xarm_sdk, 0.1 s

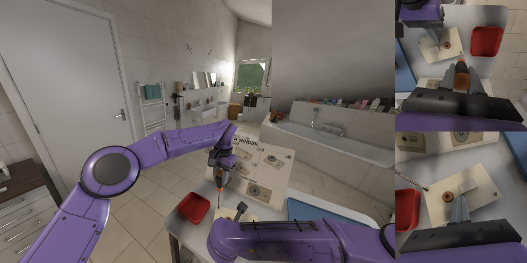R 489 -43 56, 65 -21 -73, -31 -95 0, 0. L 574 27 207, 0 0 -100, 50 87 0, 29. Base. Camera 138 21 589, 90 21 -38, 23 -97 0
right.set_servo_cartesian([489.1, -42.6, 55.9, -179.7, -43.1, -18.5])
right.set_gripper_position(0)
left.set_servo_cartesian([573.8, 26.7, 207.3, -179.9, 0.1, 150.3])
left.set_gripper_position(265)
base.move(0.0, 0.0, 0.0)

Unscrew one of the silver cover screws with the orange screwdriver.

right.set_servo_cartesian([489.7, -43.6, 45.4, -180.3, -41.9, -18.1])
right.set_gripper_position(1)
left.set_servo_cartesian([576.0, 26.1, 208.5, -179.9, 0.1, 118.7])
left.set_gripper_position(0)
base.move(0.2, 0.0, 0.0)
